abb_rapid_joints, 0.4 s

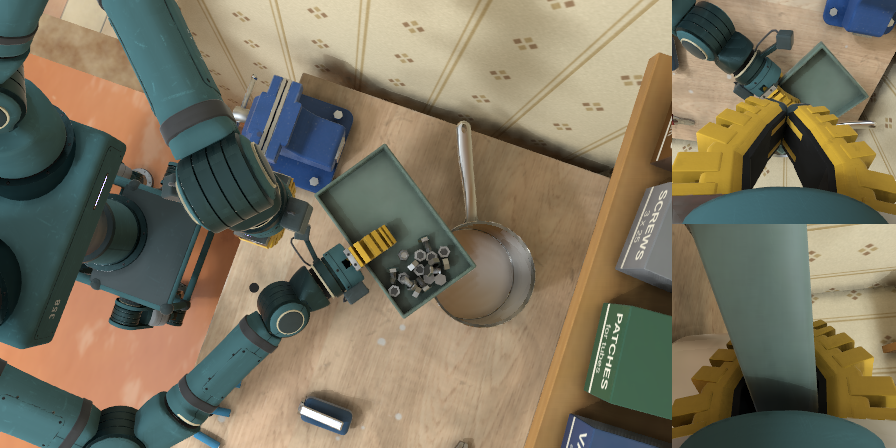R joints 30 107 77 90 12 -13 -41, 666 176 1049, 58 81 -4, -1 6 100, 3. L joints 33 30 70 96 -48 84 45, 520 140 1286, 11 0 -99, -1 100 0, 0. Torso joints 202. Camera 618 101 1985, -3 7 -100, 94 34 -1
T_ROB_R: MoveAbsJ [29.9,107.4,77.1,90.0,12.3,-12.9,-41.5], vmax, fine, tool0;
T_ROB_R: g_MoveTo 3.3;
T_ROB_L: MoveAbsJ [33.3,29.7,69.8,96.3,-48.0,83.9,45.0], vmax, fine, tool0;
T_ROB_L: g_MoveTo 0.0;
Set_torso [201.8];

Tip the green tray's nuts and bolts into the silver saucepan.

T_ROB_R: MoveAbsJ [18.9,108.9,80.2,73.6,13.3,-8.3,-41.8], vmax, fine, tool0;
T_ROB_R: g_MoveTo 0.0;
T_ROB_L: MoveAbsJ [33.3,29.6,69.9,96.3,-47.9,83.9,45.0], vmax, fine, tool0;
T_ROB_L: g_MoveTo 0.4;
